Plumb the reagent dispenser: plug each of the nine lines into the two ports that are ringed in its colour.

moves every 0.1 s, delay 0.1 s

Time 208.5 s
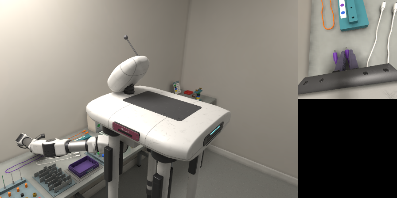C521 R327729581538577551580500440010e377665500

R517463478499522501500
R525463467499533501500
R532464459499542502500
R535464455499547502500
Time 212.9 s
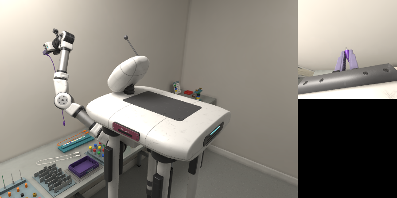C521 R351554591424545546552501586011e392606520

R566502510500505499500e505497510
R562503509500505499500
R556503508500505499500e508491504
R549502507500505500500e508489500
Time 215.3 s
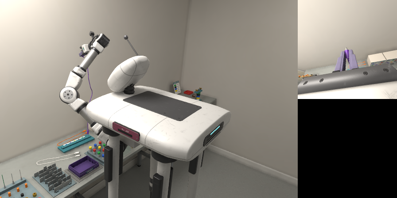C521 R394555599430546554561500579011e399599525

B500480500
B500476500
B500471500
B500467500
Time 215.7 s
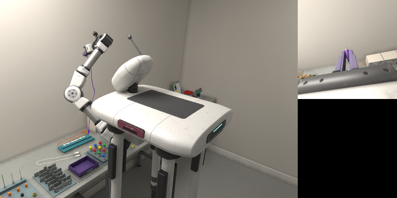C521 R399555606430546554561500579011e405599533

B500463500
B500460500
B501458501
B501456501
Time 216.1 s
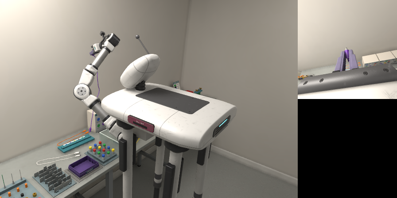C521 R409555618430546554561500579011e415599546

B500455500
B500455500
B500456500
B500457500
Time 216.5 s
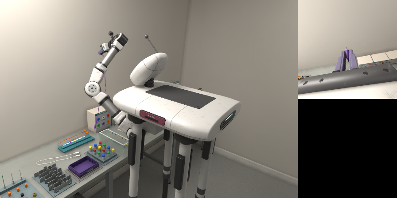C521 R420555633429546554561500579011e426599560

B500459500
B500461500
B500464500
B500468500
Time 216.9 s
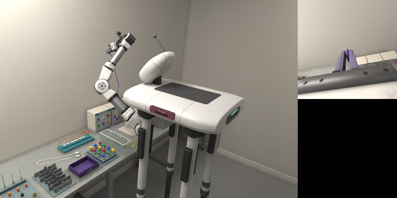C521 R431555646429546554561500579011e436599573

B500473501
B500477501
B500482500
B501487500
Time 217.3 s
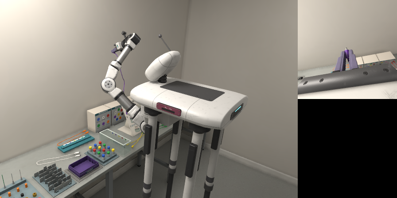C521 R438555655429546554561500579011e442599581

B500493500
R499500499
hold
hold
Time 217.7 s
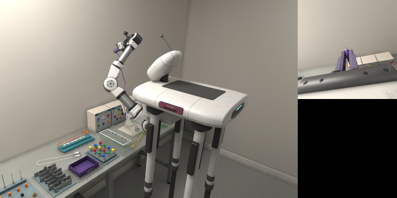C521 R439555657429546554561500579011e443599582

hold
hold
hold
hold
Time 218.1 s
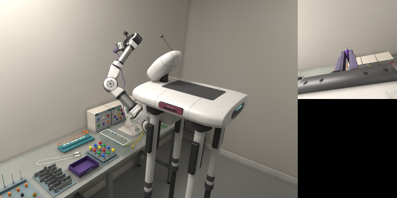C521 R439555657429546554561500579011e443599582

hold
hold
hold
hold
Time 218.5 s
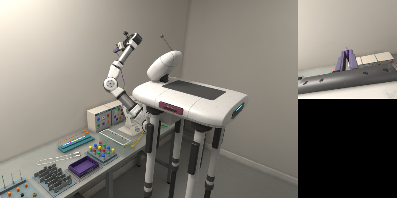C521 R439555657429546554561500579011e443599582

hold
hold
hold
hold
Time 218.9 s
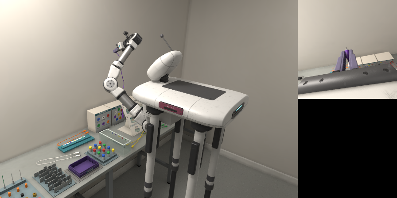C521 R439555657429546554561500579011e443599582

hold
hold
hold
hold
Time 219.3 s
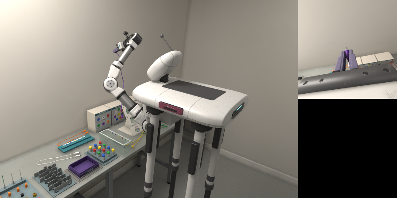C521 R439555657429546554561500579011e443599582

hold
hold
hold
hold
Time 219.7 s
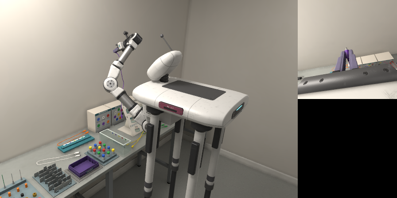C521 R439555657429546554561500579011e443599582

hold
hold
hold
hold
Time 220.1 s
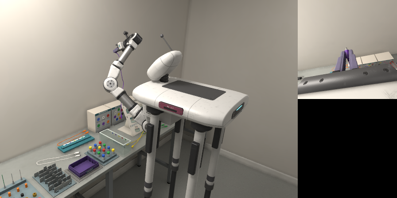C521 R439555657429546554561500579011e443599582

hold
hold
hold
hold
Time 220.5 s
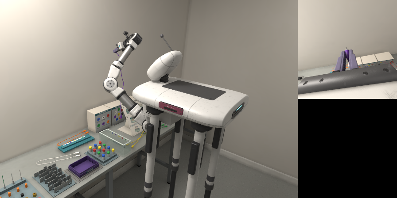C521 R439555657429546554561500579011e443599582

hold
hold
hold
hold
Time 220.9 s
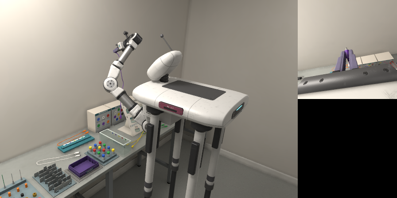C521 R439555657429546554561500579011e443599582

hold
hold
hold
hold
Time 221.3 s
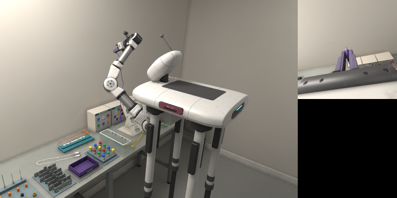C521 R439555657429546554561500579011e443599582

hold
hold
hold
hold
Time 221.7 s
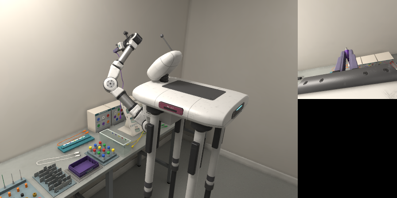C521 R439555657429546554561500579011e443599582

hold
hold
R501500499
R502500498
R504502497e499499495
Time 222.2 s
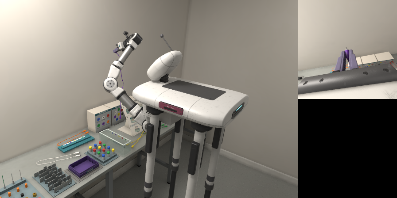C521 R439555656429546554561500579011e443599582

R506510495e496501490
R509521494e491506486
R510538493e484515484
R510553492e479522481
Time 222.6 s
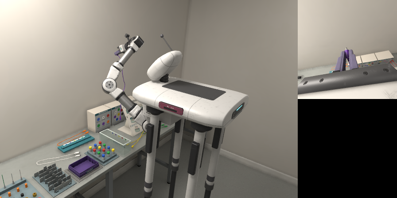C521 R443564654429545554561500580011e440602577

R509562493500501500500e480519468
R507565495e484515463
R504565498
R500563502499500498500e488519482
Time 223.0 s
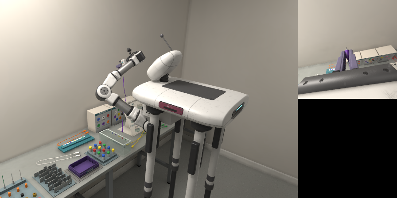C521 R446593653429544555561500579011e433610564

R496557508498500497500e492514485
R492552512497500496500
R490550516495501494500
R488553519494501493500
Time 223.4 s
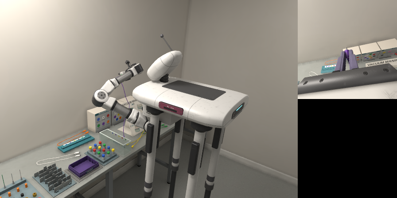C521 R442613657431550553561500579011e430616561

R487557520492500490500e490525512
R487560519490500489500e490528515
R489561518490500489500e491528514
R491560515492500491500e493527510
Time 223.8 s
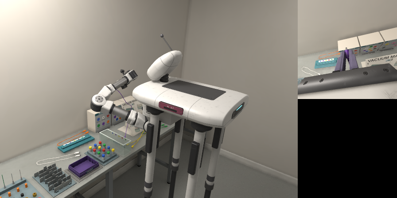C521 R436637665440566546561500579011e426627566

R494557510495500494500e493528505
R496555506497501497500e493528500
R497554501498501498500e494528497
R497554498499500498500
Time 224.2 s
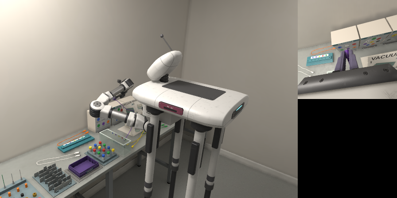C521 R433663667445572542561500579011e423639566

R498553497499500498500
R498553496498500498500
R498554496498500498500e497527493
R498554496498500498500
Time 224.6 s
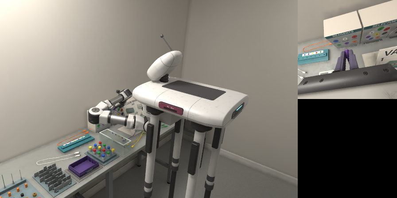C521 R432683666447574541561500579011e422649564

R498552496498500498500
R498547496499500498500e500526494
R499536496
R499525497499500499500
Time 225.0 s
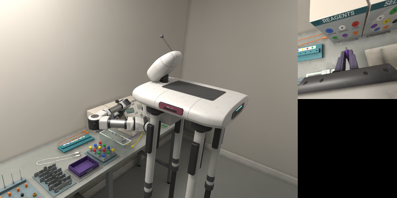C521 R431703665449576540561500579011e422660561

R500512499
hold
hold
hold
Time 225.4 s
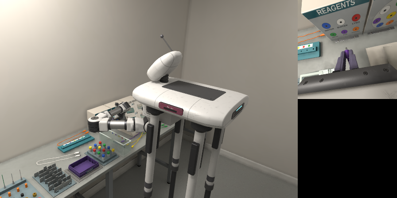C521 R431705665449577539561500579011e422661561

R500500500
hold
hold
hold
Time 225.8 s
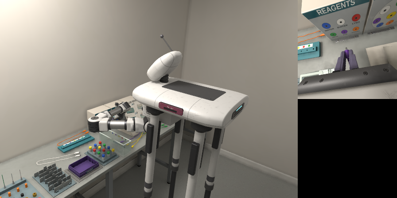C521 R431705665449577539561500579011e422661561

hold
hold
R494506504
R487514510
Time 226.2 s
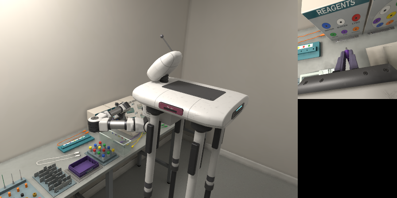C521 R431706665449577539561500579011e422661561

R479523516
R475528520e502515507
R474527521e502515507
R476522520e502511508
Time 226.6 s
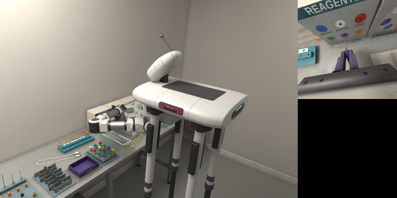C521 R421716672449577539561500579011e422666564

R481514515e502507508
R487509511
R494504506
hold
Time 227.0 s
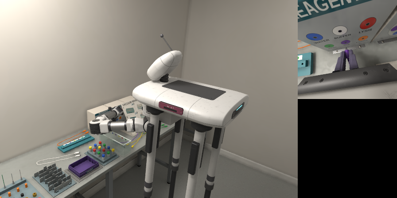C521 R414720677449577539561500579011e423668567

hold
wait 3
R498500501
R497501502
R496501503
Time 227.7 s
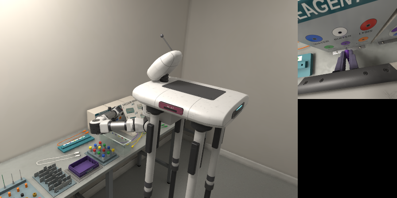C521 R414720677449577539561500579011e423668567

R496500503
R495500504
R495500504
R496500504
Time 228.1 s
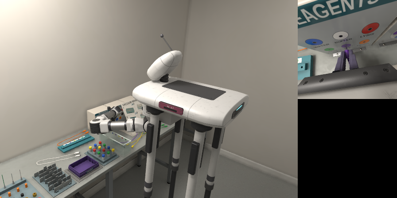C521 R412721678449577539561500579011e423668568

R496500504
R494500503
R494500504
R493500504
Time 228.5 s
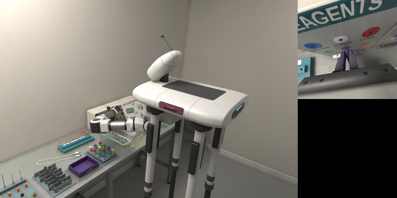C521 R411720680450577539561500579011e423668569

R492500505
R491501506
R490501507
hold
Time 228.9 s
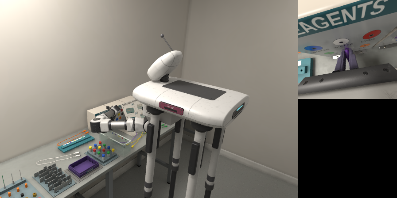C521 R410720680450578538561500579011e423667570

hold
R497500502
R500500499501500501515
R501500499
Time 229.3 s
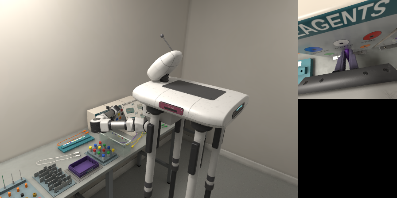C521 R410720680450577539561500579011e423667570

hold
hold
hold
hold
hold
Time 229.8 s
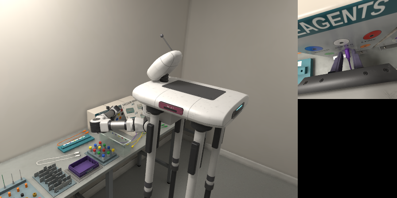C521 R410720680449577539561500579026e423667570

hold
R503496497500500500503
R507492494500499500500
R510486488500497500500
R511482483499493498500
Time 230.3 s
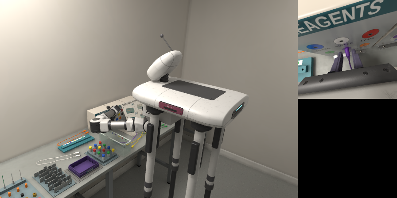C521 R412718678449577539560500580029e422666568

R506484478496484495500e500496503
R499489474494474492500
R492496471494465488500
R486499469495459485500
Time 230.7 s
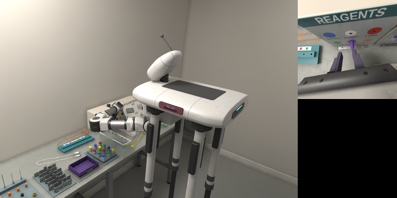C521 R414713669448583521537500593029e423664570

R484502468497456483500e501498507
R483502468499455483500e498482499
R483501468501455484500e497476492
R483500467503454486500e497486485
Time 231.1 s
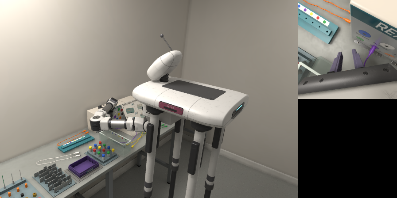C521 R408713656467594492475499597029e422660570

R483501466504453491500e497488481
R483503466504452495500e497491479
R482500466502451498500e498487478
R482501464501450500500
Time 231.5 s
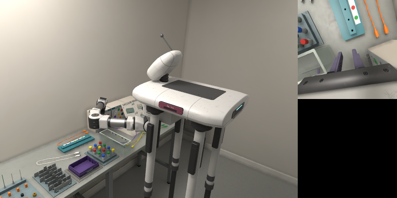C521 R402714641487598483420500560029e421656561

R482500464500449501500e499494477
R483503464500449500500
R482502464500450500500
R482502464499450500500
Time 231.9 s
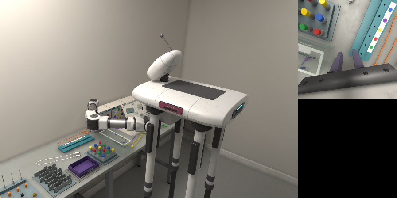C521 R396714626502598480400500492029e422655551

R482501464498450500500
R482501465498450500500
R482501465497450499500
R482501465497450497500e504490476
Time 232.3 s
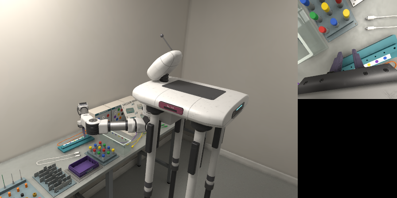C521 R389715611516598485430500428029e424657541

R483502465497450496500
R482501464497450496500
R484502466498452495500
R484502469500456495500
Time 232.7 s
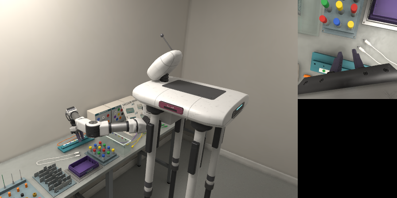C521 R383715596529596498495500400029e427655530

R488501477500467496500
R492500484500478498500
R496500493500489499500
hold
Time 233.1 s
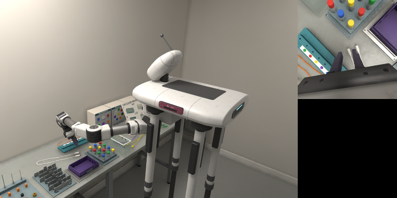C521 R379715587532594513537500407029e430657523

hold
hold
R501509500502499494500
R501520500504497488500
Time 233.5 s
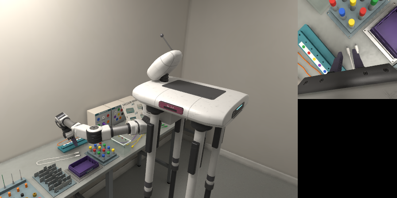C521 R378716586532594513538500408029e430658524

R500532501507496481500
R500537502508496478500
R500534501507497483500
R501525500504498491500
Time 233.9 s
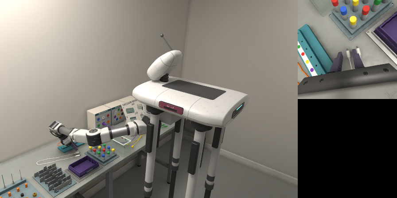C521 R378729587554580526543500410029e427671535

R500515499
R500510500500500500471
hold
R500503500
